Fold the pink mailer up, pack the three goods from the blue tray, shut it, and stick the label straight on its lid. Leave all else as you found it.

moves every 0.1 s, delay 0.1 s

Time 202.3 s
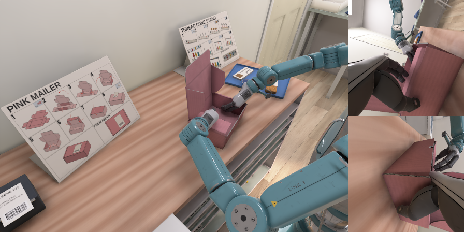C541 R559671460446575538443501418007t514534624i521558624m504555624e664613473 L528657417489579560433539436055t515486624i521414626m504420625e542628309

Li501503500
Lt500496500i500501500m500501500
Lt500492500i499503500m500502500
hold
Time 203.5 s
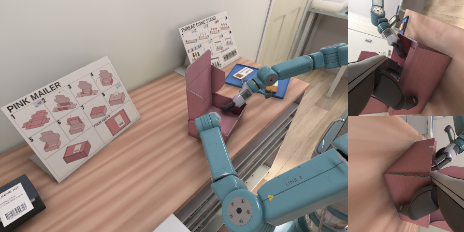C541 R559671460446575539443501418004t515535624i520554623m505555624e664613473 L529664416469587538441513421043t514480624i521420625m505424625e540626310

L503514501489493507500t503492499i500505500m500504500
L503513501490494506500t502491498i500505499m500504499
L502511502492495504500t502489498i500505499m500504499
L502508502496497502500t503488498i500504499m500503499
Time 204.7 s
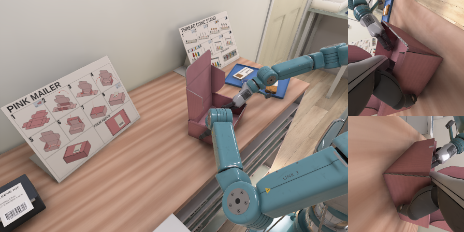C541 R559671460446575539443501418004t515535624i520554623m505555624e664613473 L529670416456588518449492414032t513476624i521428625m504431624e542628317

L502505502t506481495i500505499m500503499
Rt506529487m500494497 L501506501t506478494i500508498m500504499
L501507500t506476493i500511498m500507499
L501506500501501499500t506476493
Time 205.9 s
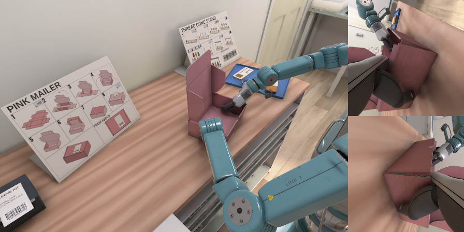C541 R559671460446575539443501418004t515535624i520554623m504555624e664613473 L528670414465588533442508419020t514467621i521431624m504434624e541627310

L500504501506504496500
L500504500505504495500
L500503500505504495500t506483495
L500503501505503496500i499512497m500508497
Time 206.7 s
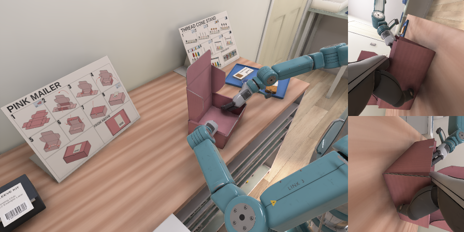C541 R559671460446575539443501418004t515535624i520554623m504555624e664613473 L527670413476585548437524426017t515464621i521431625m504433625e541626307

L500502502501501499500
hold
hold
L503504503494497503500t506487496i499512496m500509496
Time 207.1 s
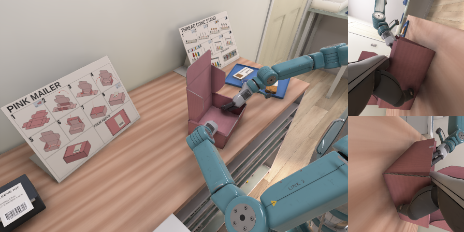C541 R559671460446575539443501418004t515535624i520554623m504555624e664613473 L527670413477585548437524426017t515464621i521431625m504433625e541626307

L505505505488493507500
L505506505486491508500
L505506505488492507500
L503506503495497502500t506485495i500509497
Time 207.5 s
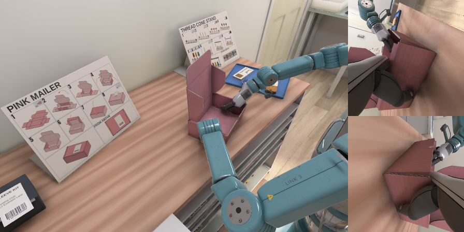C541 R559671460446575539443501418004t515535624i520554623m504555624e664613473 L528670414462588529444503417016t514466622i520435623m504436623e539626311

L501505501503502496500t506484494i500507498m500505498
L499505499508506493500t507482494
L499504499510507492500
L499503499510506493500t506484495
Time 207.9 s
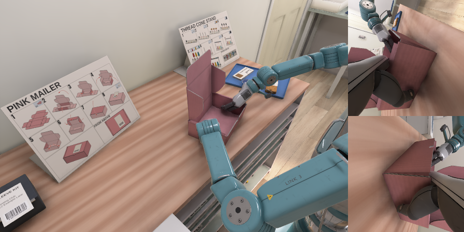C541 R559671460446575539443501418004t515535624i520554623m504555624e664613473 L527670413468587537440512421015t514465622i520434624m504436623e539625309

L499503500509505494500t506486495
L499503501506503495500t506487496i500509497m501507497
hold
L501502502t506489497
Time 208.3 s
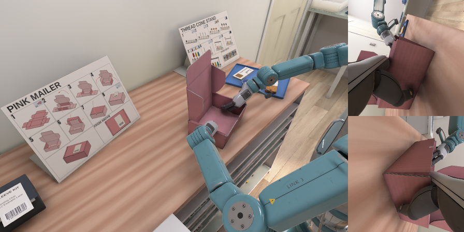C541 R559671460446575539443501418004t515535624i520554623m504555624e664613473 L527670413476585547437523426014t515463621i520434624m504435624e540625306

hold
Rm500496499 L502503502500500500500
L503503503495497503500
L505504505489494506500
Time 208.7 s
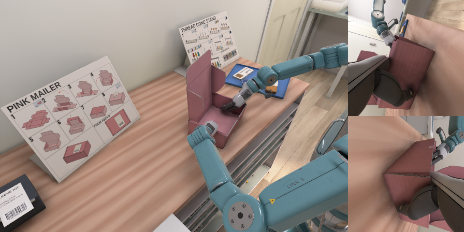C541 R559671460446575539443501418004t515535624i520554623m504555625e664613473 L527670413473586544438519424014t515463621i520434624m505436624e539624307

L506505506487492507500m500507496
L505506505488492507500t506487496
L503505503495497502500i500506498
L501505501504503496500t506482494i500508498m500507498e498497497
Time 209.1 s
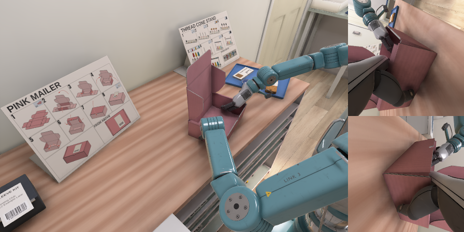C541 R559671460446575539443501418004t515536624i520554623m504555625e664613473 L527670414461588528445502417013t514465622i520437623m504438622e538624311

L500504500509506493500t506480493i500509498m500508498e497495491
L500504500510506493500
L499503500509506493500t506482494
L499503500509506493500
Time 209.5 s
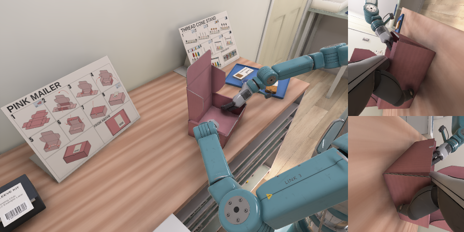C541 R559671460446575539443501418004t515535624i520554623m504555625e664613473 L527670413472586542439518423010t514463622i521437624m504439623e537622307

Lm500508496
Lt506484495i500509497
Rt508530486 L501502503
hold
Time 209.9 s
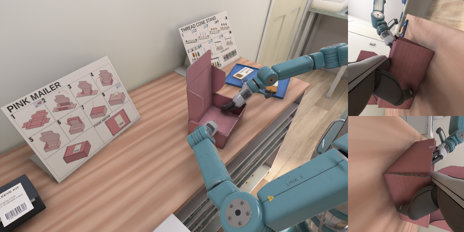C541 R559671460446575539443501418004t515536624i520554623m504555625e664613473 L527670413476585546437523426010t515462622i521437624m504438624e538623306

Rt508529487
L503503504496497502500
L505504506490494506500
L506505507487492508500
L506505506488493507500m501508496
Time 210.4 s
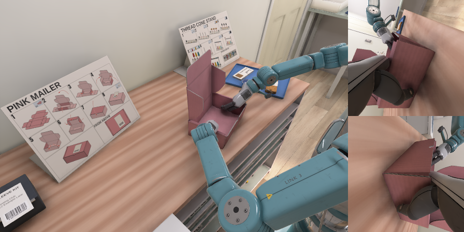C541 R559671460446574539443501418004t515536624i520554623m504555625e664613473 L527670413467587536441511420009t514463622i521438623m504439623e536621309

L504505504496497502500
L502505503504502496500t507482493i499506498m501506497
L501504501508506493500t507481493
L500504501510507492500
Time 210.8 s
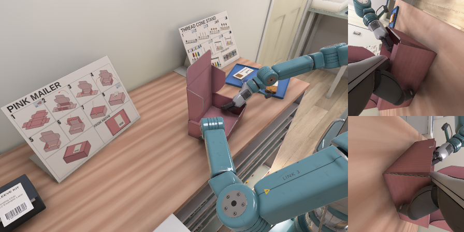C541 R559671460446574539443501418004t515535624i520554623m504555625e664613473 L527670413465588533443507418009t514464623i521440623m505441622e536621309

L500503501510507492500
L499502501509506493500
L500502502506503496500t506484494
L501502503503501498500i500507497
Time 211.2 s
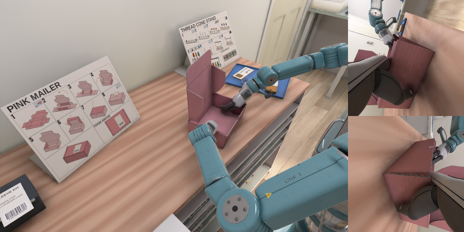C541 R559671460446575539443501418004t515536624i520554623m504555625e664613473 L527670413476585546437522426008t515462622i520439623m505440623e536621306

hold
hold
L504503504495498503500
L506504506490494506500
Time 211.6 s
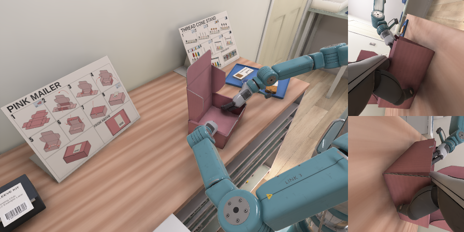C541 R559671460446574539443501418004t515536624i520554623m504555625e664613473 L527670413475586545438522425008t515462622i521439623m505440623e535620307

L507505507488492507500
L506505506489493507500
L504505505496497502500i500505498
L503504503504502496500t506483494i500504499
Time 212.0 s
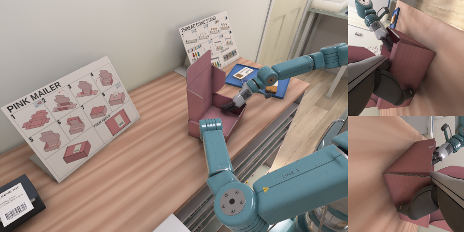C541 R559671460446574539443501418004t515536624i520554623m504555625e664613473 L527670413461588528444502417007t515463622i521441622m505442622e535620310

L501504501508506493500
L501503501510507492500
L500503501510506492500
L500502501509506493500e501501496
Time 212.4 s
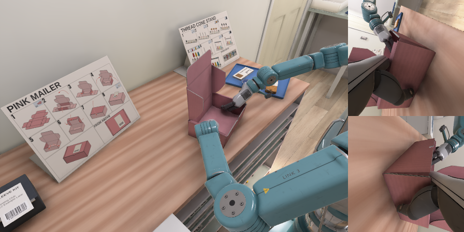C541 R559671460446575539443501418004t515536624i520554623m504555625e664613473 L527670413470587539440514421007t515463622i521441623m505441622e534619307

L501502502506504496500
Li500505498
Lt505484494
hold
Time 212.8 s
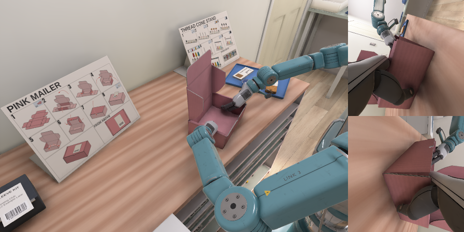C541 R559671460446575539443501418004t515536624i520554623m504555625e664613473 L527670413476585546437523426007t515462622i521440623m505441623e534618306

R500506497t507527488i501495498m500497499 L502502503501501500500t505487495i499504498
R501508499499497501500t507523491i501497499m500499500 L503503503499498506500t505491498i499501500m499504498
R501509502499496501500t506520493i501499500e497492504 L504503503498496511500t504494498i500499500m499503498
Rt506518494i500501500 L505503503499495511500t503496499i500498500
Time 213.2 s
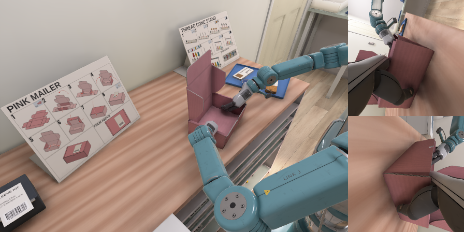C541 R559671460445575538443501418004t515535624i521554623m504555625e664613473 L527670413471585545438519424007t515462622i520440623m505441623e534618306

R502510502t505516494 L505503503499495509500t502498499i500498500m500502498
Rt501512496m500496498 L504504503498496509500t501496500i500501501m500505499
L504505503498495510500t500496500m500504500
Rt501511497 L504508503499495511500t499497500
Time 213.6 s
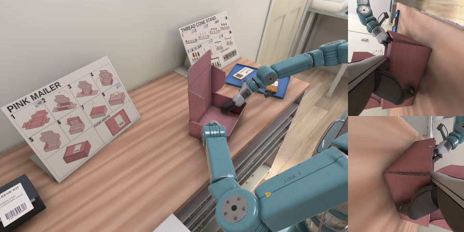C541 R559671461445575538444501417005t515536624i521556623m504556625e663610474 L527670413457581540441508420009t518462622i520437623m504441622e535620305

Rt502511497m501497499 L503510503500495512500t498494499i500502500
Ri499500500 L501511501t499493498
Rt503511497 L500514501500498505500t499491498m500500501
hold
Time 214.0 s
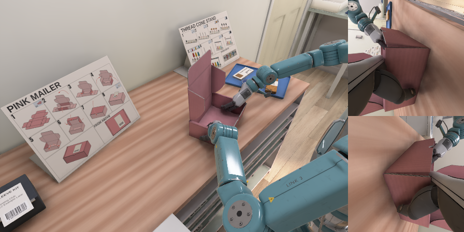C541 R559671461445575537445501417005t514535624i521556623m504556625e663610474 L528670413446576536445501416008t517464624i520440624m504443623e540625306

Rm500498499 L500513500501500503500i500499500
Rt503510497 Lt500492497
hold
Rt502508497 Lt500494498
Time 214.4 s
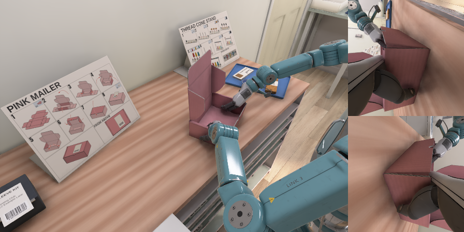C541 R559671461445575537444501417006t514535624i520556623m504556625e663610474 L528670413446576535446501416009t516464624i520439624m504442624e540625306

R502508499501499502500t501503499m500499500 L500512501502501505500t500498500
R502508499502498504500t500499500i500501500m500501500 L500512500502501506500t500500501m500499500
R503508500502498505500t500499500i500502500 L500512499503500507500t500501500i500499500m500498500
R503509501502499504500t500499500i500503500m500502500 L499513499503500507500t500501500i500498500m500497500
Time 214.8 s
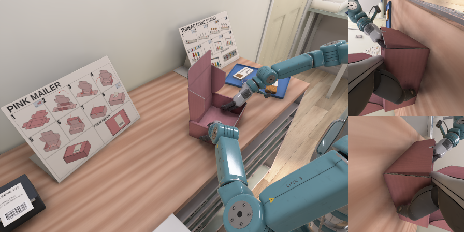C541 R558671461443573538445500416008t515533624i520557623m504557625e664611474 L528670413445575537446501416011t516466625i520439624m504442624e540625306

R504512501t500499500i500503500m500503500 L499516498t499502499i500497500m500497500
R503514502t500494500i500507501m500508500 L499518497t499506500i500493501m500493501
R503514502t500489499i500511501m500511500 L498518497501500506500t498510500i500492501m500492501
R503513502502499503500t500491500i501509502 L498518497t499508500m500493501
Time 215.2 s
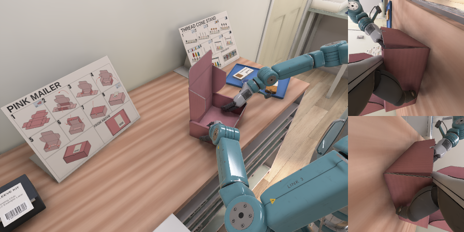C541 R559671461443573538445500417022t515527624i520565624m504565625e664611474 L529670414445574538445502416024t516472624i521432625m504434625e540626306

Rt500496500 Lt499504500i500498500
hold
hold
Lm500499500
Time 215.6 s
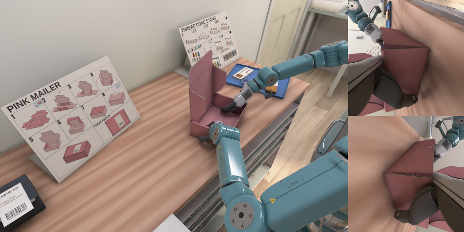C541 R559671461443573538445500416031t515523624i521570625m504569625e664611474 L529670414445574538445502416031t515477624i521430625m504431625e540626306

L497517497502499506500t500497500i501501500m500503500
R502511503 L499515497501497505500t500495500i501503501m500505500
R502509503 L501512498500496504500t500495500
L501510499500497504500t500496500i500504500m500505500
L500507499500498503500t500496500i500506500m500505500
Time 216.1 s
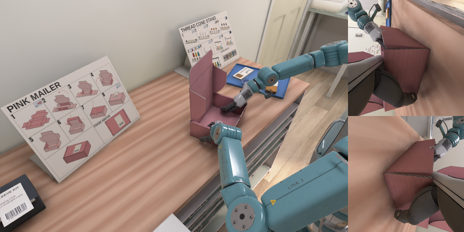C541 R559671461443573538445500416031t515523624i521570625m504569625e665611474 L529670413444576534449501414023t515472624i521433626m504435625e542628306

L499505499t500496500i500506500m500505500
L498504500501500503500t500496500i500505500m500505500
L499503500500500501500t500496500i500506500m500505500
L500503500498500498500t500496500i500506500m500505500
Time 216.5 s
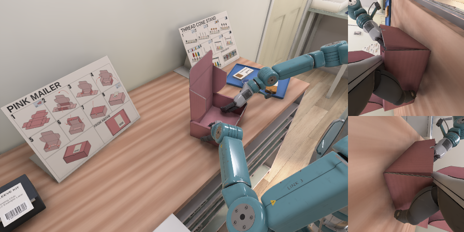C541 R559671461442572538445500416031t515523624i521570625m504569625e665611474 L529670413444576533449500414012t515467624i521439626m504441625e542627306

L502503500496500494500t500496500i500506500m500501500
L503502501494500490500t500501500i500507500
L502503502494501488500t501494498i499504498m501503498
L500503502497502488500t503483494i499510495m501507497
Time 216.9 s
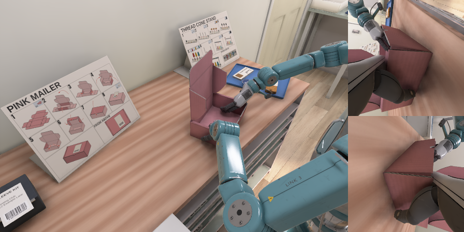C541 R559671461442572538445500416031t515523624i521570625m504569625e665611474 L530670413451582529449500414008t514466625i522445627m504443626e540626308

L499502500502504490500t505471488i499514492m501509496
L499501499506505492500t506470487i499516492m500508496
L499501499508505494500i498515493
L500501499509506494500t505472488
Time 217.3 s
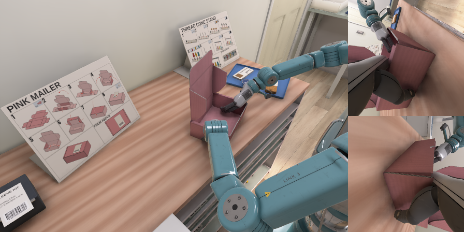C541 R559671461442572538445500416031t515523624i521570625m504569625e665611474 L530671413466588534445511417003t514465624i525447625m504446624e536621307

L499500499509506495500
L498500499508505495500i497517492m501509496
L499500500505503497500
hold
